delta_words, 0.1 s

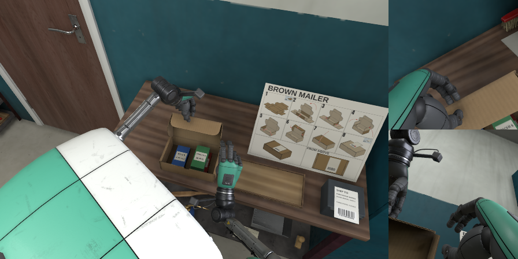R 94 792 529, 1 10 99, 18 -98 10, 29, tips 15 25 123, 23 68 125, 3 69 125, -10 41 60, -22 40 55. L -24 765 649, 14 97 -18, -27 -13 -95, 14, tips 16 -33 122, 23 -63 124, 6 -63 124, -9 -40 63, -21 -39 57. Base. Camera 1737, -1 79 61, 100 1 0

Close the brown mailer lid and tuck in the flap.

R right 15 down 10 away 13 tipnear 2 ccw 6 tipleft 6 open 4t500498501i500503501m502502500r500500504l500500503 L left 1 down 4 near 8 tipaway 1 open 15t499510503i501494502m500493502r500500503l500500503 B500500500
